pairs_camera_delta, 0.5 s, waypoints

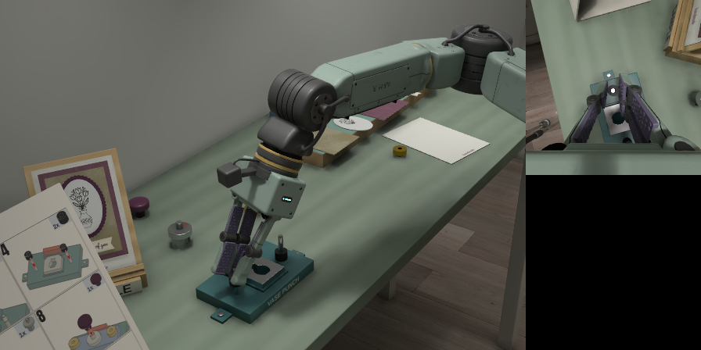R -38 126 1010, -36 92 17, -59 -37 72, 17. Base. Camera 660, -4 -87 -48

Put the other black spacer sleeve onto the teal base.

position x=+1 y=+15 z=+8 grip=-8 | base forward=+0 left=+0 turn_left=+0.0
